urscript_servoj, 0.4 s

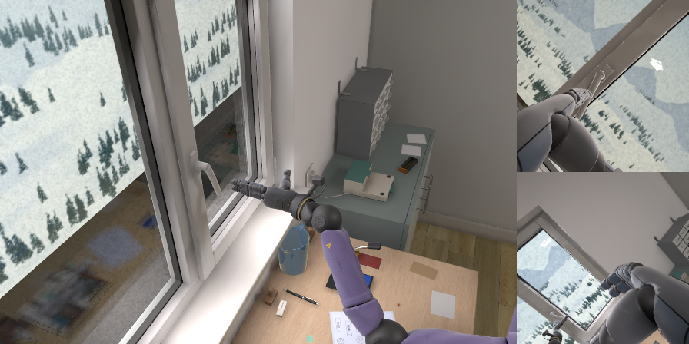R joints 91 40 -29 125 -108 70 -54, 402 -95 1464, 9 99 -7, 99 -10 -5, 83, tips 17 -11 104, 26 92 107, 7 92 107. L joints 66 42 -16 75 8 -46 117, 705 519 1334, 97 -24 1, -24 -97 -2, 83, tips 17 11 104, 26 -130 85, 7 -130 85. Torso joints 380. Camera -132 911 1999, 75 -33 -58, -43 -90 -5
servoj([1.5893, 0.6990, -0.4994, 2.1738, -1.8769, 1.2303, -0.9498]) # right
rq_move(0) # right
set_thumb([0.017, -0.011, 0.104]) # right
set_index([0.026, 0.092, 0.107]) # right
set_middle([0.007, 0.092, 0.107]) # right
servoj([1.1605, 0.7282, -0.2873, 1.3168, 0.1445, -0.7948, 2.0469]) # left
rq_move(0) # left
set_thumb([0.017, 0.011, 0.104]) # left
set_index([0.026, -0.130, 0.085]) # left
set_middle([0.007, -0.130, 0.085]) # left
set_torso([0.380])

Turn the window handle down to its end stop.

servoj([1.5899, 0.6992, -0.4989, 2.1749, -1.8765, 1.2310, -0.9488]) # right
servoj([1.3031, 0.6019, -0.3336, 0.9668, 0.1130, -0.5993, 1.9879]) # left
set_index([0.026, -0.130, 0.084]) # left
set_middle([0.007, -0.130, 0.084]) # left
